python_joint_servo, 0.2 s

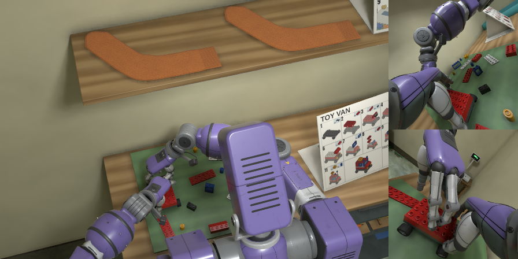R joints 110 1 -86 64 99 -56 -36, 527 179 840, 0 2 -100, -2 100 2, 39, tips 15 10 124, 16 82 125, 6 45 63, -10 43 56. L joints 80 82 -63 136 57 -35 23, 438 179 871, 19 -16 -97, -74 62 -24, 96, tips 15 10 124, 22 -104 125, 6 -101 126, -10 -40 66. Torso joints 347. Base. Camera -371 313 2361, 57 -16 -81, -28 -96 0
right.servo_j([1.922, 0.020, -1.495, 1.112, 1.720, -0.975, -0.621])
right.gripper.move(0.039)
right.move_thumb(0.015, 0.010, 0.124)
right.move_index(0.016, 0.082, 0.125)
right.move_middle(0.006, 0.045, 0.063)
right.move_ring(-0.010, 0.043, 0.056)
left.servo_j([1.390, 1.430, -1.095, 2.369, 0.998, -0.604, 0.410])
left.gripper.move(0.096)
left.move_thumb(0.015, 0.010, 0.124)
left.move_index(0.022, -0.104, 0.125)
left.move_middle(0.006, -0.101, 0.126)
left.move_ring(-0.010, -0.040, 0.066)
torso.move(0.347)
base.move(0.000, 0.000, 0.000)

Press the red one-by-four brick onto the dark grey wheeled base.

right.servo_j([1.919, 0.020, -1.495, 1.111, 1.720, -0.974, -0.623])
right.gripper.move(0.024)
right.move_thumb(0.018, 0.038, 0.120)
right.move_index(0.018, 0.056, 0.121)
right.move_ring(-0.010, 0.043, 0.055)
left.move_thumb(0.015, 0.012, 0.124)
left.move_index(0.024, -0.106, 0.124)
left.move_middle(0.006, -0.106, 0.126)
